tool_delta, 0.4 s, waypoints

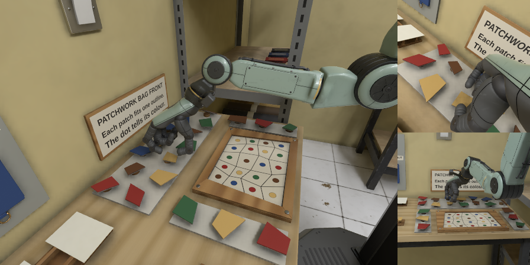R -96 363 474, -5 98 -21, -99 -2 14, 24, tips 22 26 129, 22 86 130, 8 53 89, -13 48 80. Base. Camera 384, -2 53 85, 100 4 0

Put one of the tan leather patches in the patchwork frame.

R498502502499500500499t500501500i500500500m500500499r500500499 B500500501
